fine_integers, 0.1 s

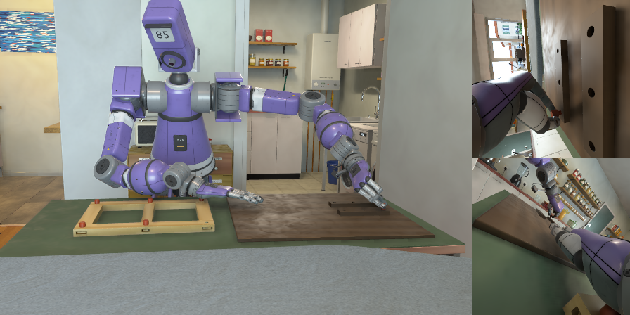R 469 183 830, 17 44 -88, 31 83 47, 30, tips 55 104 74, 27 143 97, 4 153 102, -17 145 98. L 576 605 901, 40 67 -63, -86 52 0, 3, tips 15 -33 124, 16 -58 126, 6 -44 71, -10 -40 63. Base. Camera 1775 82 1243, -98 8 -17, 8 100 1
46897,18317,82952,5237,29158,7241,2964,5548,10367,7435,2653,14333,9679,411,15331,10196,-1734,14486,9757,57600,60509,90085,-11326,20146,5452,317,1544,-3256,12406,1588,-5783,12562,616,-4364,7103,-1021,-4019,6296,0,0,0

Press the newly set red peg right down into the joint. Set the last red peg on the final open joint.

46481,18380,84166,4873,29229,7534,2980,5546,10368,7433,2656,14336,9675,441,15255,10248,-1731,14492,9750,57787,60084,91585,-11140,20227,5364,0,1578,-3698,12288,1686,-5251,12368,614,-4359,6878,-1021,-4119,6162,-1,-13,0
